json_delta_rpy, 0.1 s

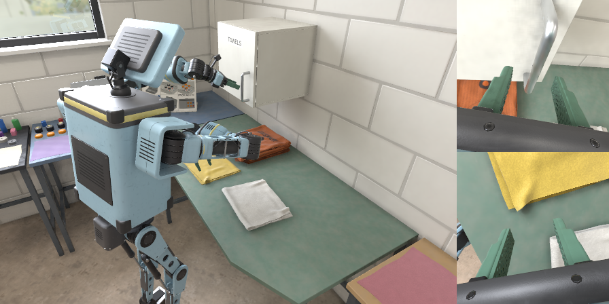R 348 -70 120, 23 -9 -97, 89 -37 25, 50. L 578 -89 478, 73 -50 -46, -57 -82 0, 49. Base. Camera -530 -928 950, 67 53 -52, 62 -79 -1

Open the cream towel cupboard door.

{"left": {"position": {"x": 9.5, "y": -6.9, "z": -5.5}, "rotation": {"roll": 0.0, "pitch": -0.2, "yaw": 0.0}, "grip": 0.41}}
